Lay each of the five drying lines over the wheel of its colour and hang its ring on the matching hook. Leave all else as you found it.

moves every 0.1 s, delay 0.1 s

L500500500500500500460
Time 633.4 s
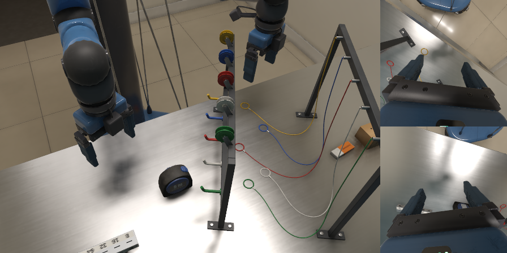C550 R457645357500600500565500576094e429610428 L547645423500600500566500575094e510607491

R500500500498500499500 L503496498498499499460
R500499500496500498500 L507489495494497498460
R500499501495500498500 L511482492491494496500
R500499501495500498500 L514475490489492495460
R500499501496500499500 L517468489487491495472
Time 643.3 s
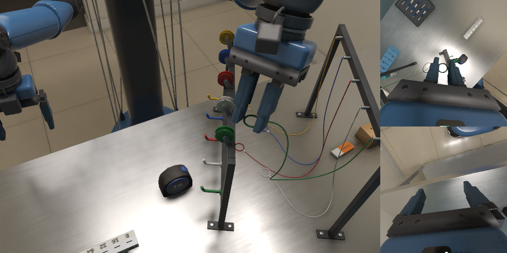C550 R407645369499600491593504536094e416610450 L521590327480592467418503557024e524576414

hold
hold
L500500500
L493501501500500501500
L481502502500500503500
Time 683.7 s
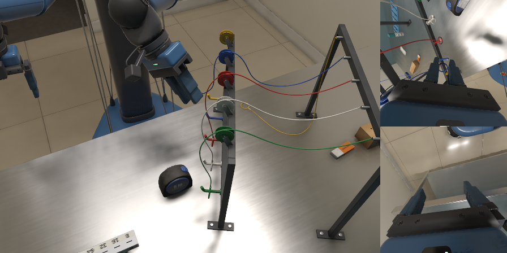C550 R390645394499600491593505536094e399610476 L503633377557579477441559555024e489598467

L512525499500499497500
L512519500
L512514500
L511511499
L509509499
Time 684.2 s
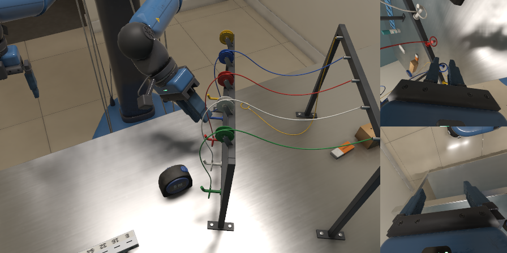C550 R390645394499600491593505536094e399610476 L510644377560577479442561555024e491599468

hold
L501501501
hold
hold
L500500500500500500516
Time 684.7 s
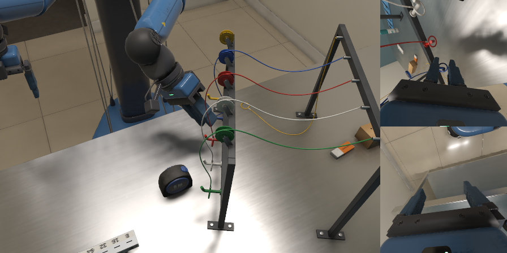C550 R390645394499600491593505536094e399610476 L511646377560577478442561555024e491599468

hold
hold
hold
hold
hold
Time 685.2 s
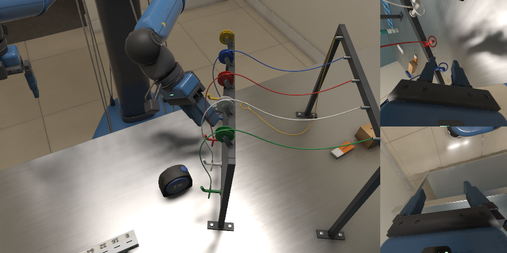C550 R390645394499600491593505536094e399610476 L511646377560577479442561555040e491599468

L499499500
L490495502500501500500
L478489504500502500500
L472478507499505501500
L471465510498508503500
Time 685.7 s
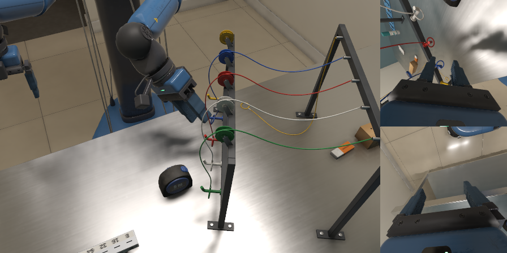C550 R390645394499600491593505536094e399610476 L505643378559577477444561556040e490599469

L477456512496510505500
L487452512495511506496
L497450512495512507500
L505450513494512508500
L513452513494512509500
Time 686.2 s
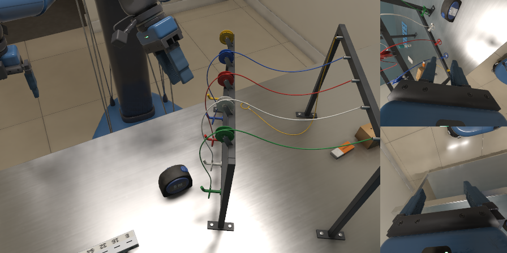C550 R390645394499600491593504536094e399610476 L497614385541580456450560562036e491604479

L519454513494512509500
L525457515493512509500
L530461516494512509500
L534469517495512509500
L536477518495513510500
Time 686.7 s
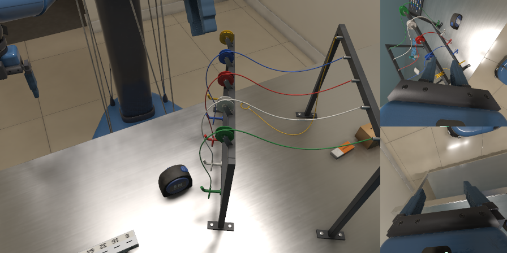C550 R390645394499600491593504536094e399610476 L511592394514579440455559567036e501605482

L538493519497513511500
L538509519500512512500
L535525518503512512500
L530536516505511511500
L523544512508510509500
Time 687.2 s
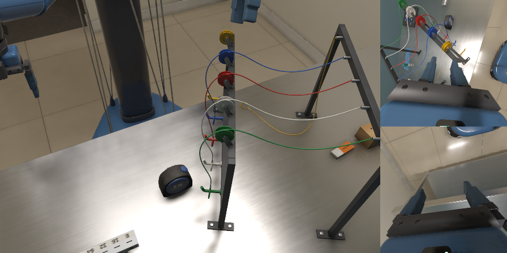C550 R390645394499600491593504536094e399610476 L531600404482579441459549577036e511607490

L516549509510509508500
L510552506511509508500
L506553504512508507500
L503554503514507506500
L500554503515507506500
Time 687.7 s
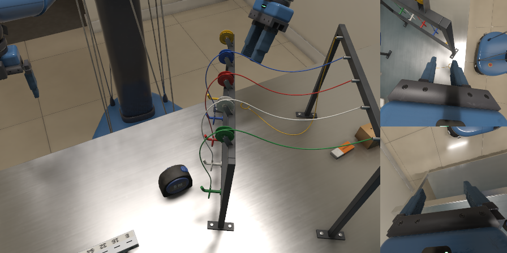C550 R390645394499600491593505536094e399610476 L536629407461585464468524592036e515606489

L499549502514506505500
L498544501512505504500
L498534501510505503500
L499523501507503502500
L500513501504501501500
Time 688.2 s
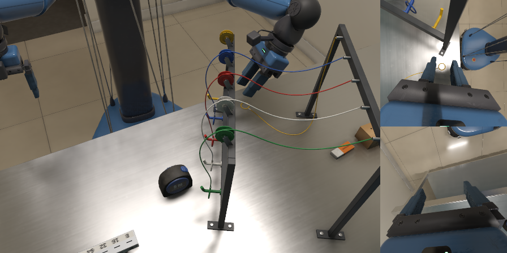C550 R390645394499600491593505536094e399610476 L536650408452587486476502597036e518604483

hold
hold
hold
L500511500
L500521499
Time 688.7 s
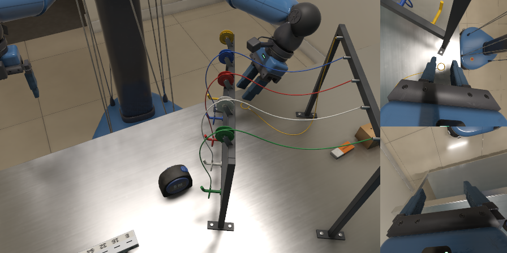C550 R390645394499600491593505536094e399610476 L536654408451587488476500597036e519603481

L500522499
L500518500499500499500
L500514500
L500509501
L500504500
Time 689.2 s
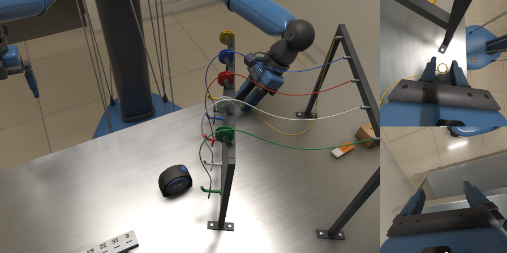C550 R390645394499600491593505536094e399610476 L536664408452587488477501597036e519603481

hold
hold
L500501500500500500481
hold
hold
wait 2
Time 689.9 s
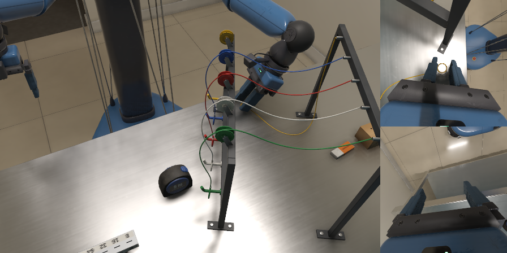C550 R390645395499600491593505536094e399610476 L536664408452587488476501597024e519603481

hold
L500501499500500500492
hold
L500501500
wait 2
L500488499499497500500
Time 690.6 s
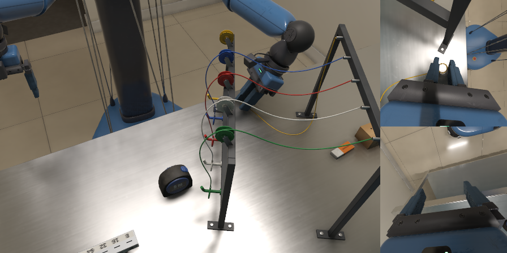C550 R390645394499600491593505536094e399610476 L536664408452587488477500597024e519603481

L501474498497494500500
L502461496496491500500
L502452493495488501500
L503449491494486501500
L504449488494486501500
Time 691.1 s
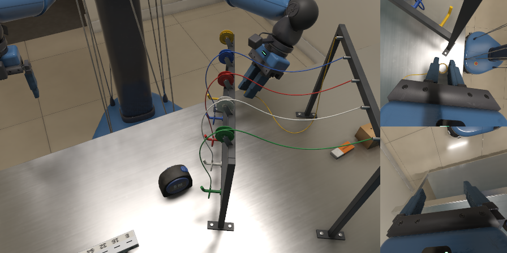C550 R390645394499600491593505536094e399610476 L537645405455585474461507592024e517605486

L504449486494486501500
L503449486494485501500
L501449485494485502500
L499449485494486502500
L496449486494486502500
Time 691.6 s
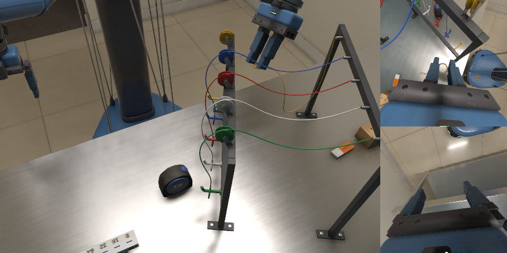C550 R390645394499600491593505536094e399610476 L538616398464581453437516576024e518604484

L492451488495486503500
L486455490496488504500
L480461493497490504500
L477472498498493504500
L478483501499496504500
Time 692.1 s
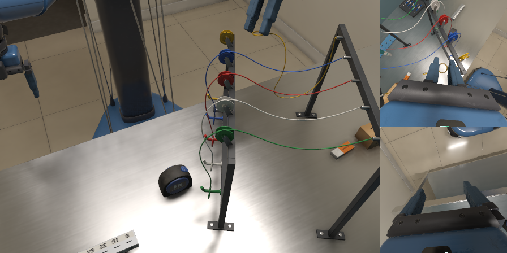C550 R390645394499600491593505536094e399610476 L532593393472575440421517559024e518602479

L486492502500498503500
L496498501
hold
hold
hold
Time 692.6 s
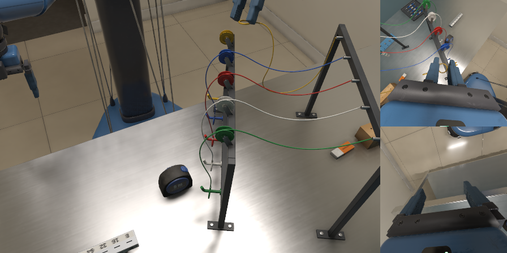C550 R390645394499600491593505536094e399610476 L526589393471574439418514555024e516603479

hold
L486501501500500503500
L473504502501500505500
L467508503503500503500
L466511503505500500500
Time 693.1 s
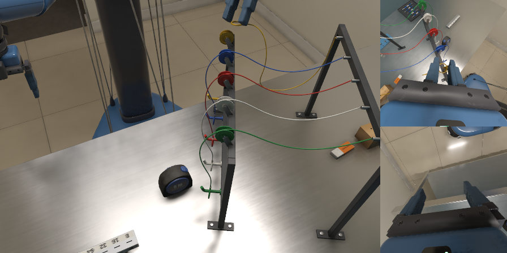C550 R390645394499600491593505536094e399610476 L519590393468573439417510555024e512604481

L473514502505500495500
L482516501504500489500
L487515501503500487500
L490514502503500486500
L491516501502499486500
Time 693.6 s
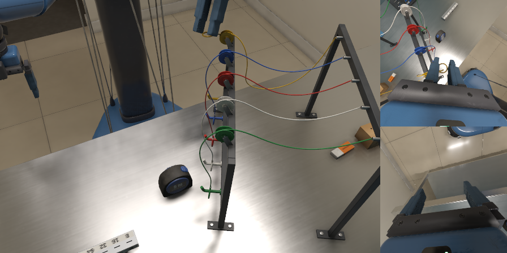C550 R390645394499600491593505536094e399610476 L507598394481582446419519556024e505606483

L492519500502499485500
L493524501502499484500
L493529501501499483500
L495533500501499483500
L498535500502498483500
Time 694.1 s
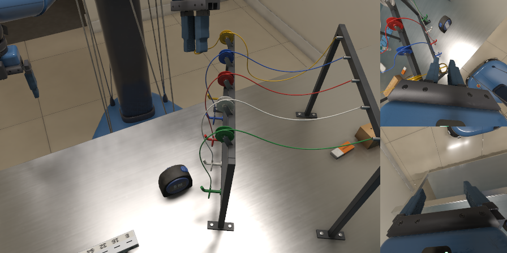C550 R390645394499600491593505536094e399610476 L502612394509585449428541556024e499608491

L501538500502498484500
L503539500501498485500
L506537499500499487500
L508534499500499489500
L510528500500499493500
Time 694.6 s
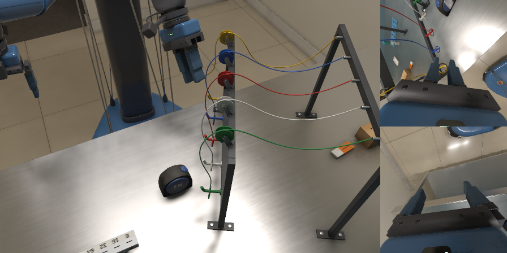C550 R390645394499600491593505536094e399610476 L504631394533581452439557555024e497609497

L511522500
L512517499
L512513499
L510510500
L508508500
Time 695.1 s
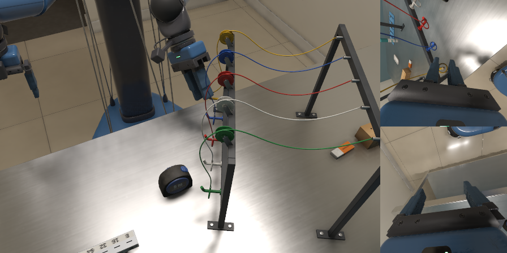C550 R390645394499600491593505536094e399610476 L510644393538579452442561555024e498609500

L504504500
hold
hold
L500500501501500500516
hold
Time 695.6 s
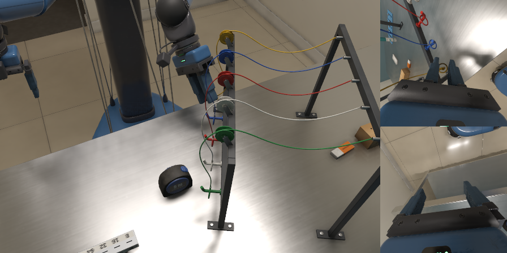C550 R390645394499600491593505536094e399610476 L512645393538579452442561555024e498609500

hold
hold
hold
hold
L495497502
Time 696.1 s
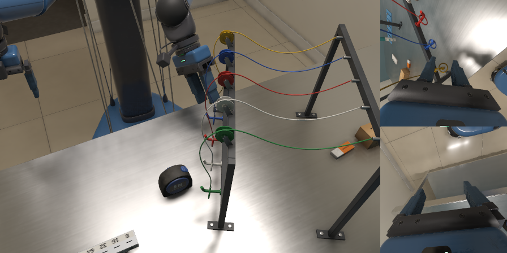C550 R390645394499600491593505536094e399610476 L512645394538580453442560555040e498609500

L486491506500500499500
L477482509500501498500
L471472510
L471466508501501499500
L475463504501501499500
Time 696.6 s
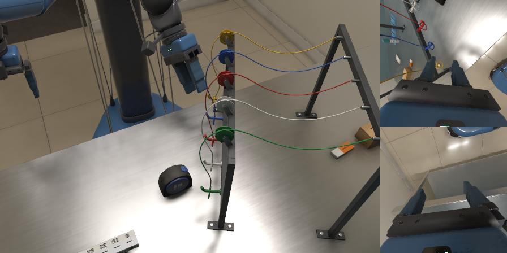C550 R390645394499600491593505536094e399610476 L501636397539579452444561556040e497609500

L480466501
L484472500
L490482501
L496492501
L499498500
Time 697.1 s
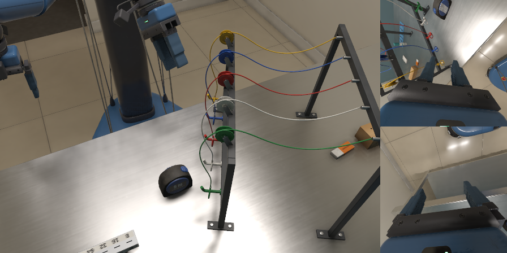C550 R390645394499600491593505536094e399610476 L492621398539579452445561557040e494608495

hold
hold
hold
hold
hold
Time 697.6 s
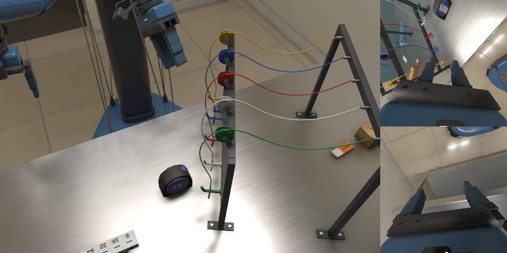C550 R390645394499600491593505536094e399610476 L492621398539579452445561557040e494608494

hold
hold
hold
hold
hold
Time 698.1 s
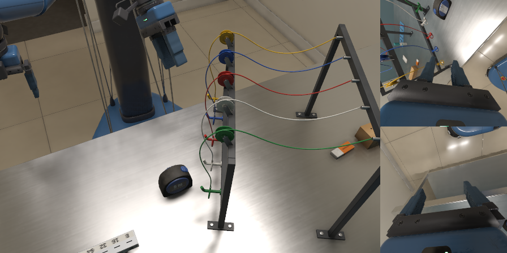C550 R390645394499600491593505536094e399610476 L492621398539579452445561557040e494608494

hold
hold
hold
hold
hold
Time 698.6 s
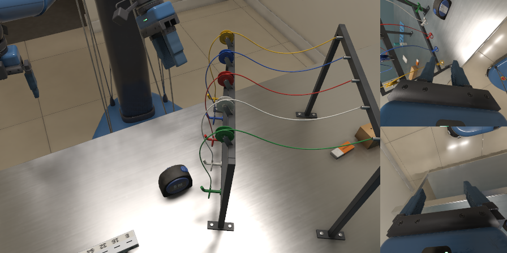C550 R390645394499600491593505536094e399610476 L492621398539579452445561557040e494608494

hold
hold
hold
hold
hold
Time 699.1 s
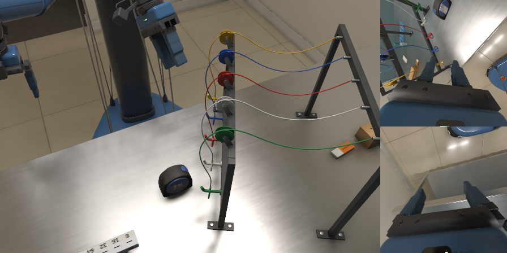C550 R390645394499600491593505536094e399610476 L492621398539579452445561557040e494608494

done
